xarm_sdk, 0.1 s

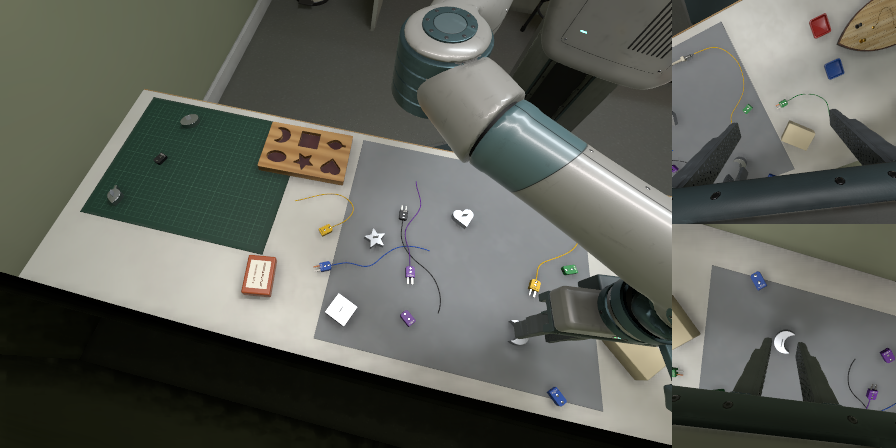R 654 55 841, 0 0 -100, 37 -93 0, 35. L 480 206 970, 0 0 -100, 0 100 0, 128. Base. Camera 864 -200 1359, -38 -18 -91, -48 88 3
right.set_servo_cartesian([653.8, 54.6, 841.5, 180.0, 0.1, 21.6])
right.set_gripper_position(236)
left.set_servo_cartesian([479.8, 206.4, 970.4, -179.9, -0.1, 180.0])
left.set_gripper_position(850)
base.move(0.0, 0.0, 0.0)

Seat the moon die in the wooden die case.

right.set_servo_cartesian([648.5, 56.1, 840.4, 179.9, 0.1, 14.1])
left.set_servo_cartesian([479.8, 206.3, 970.4, -180.0, -0.1, 180.0])
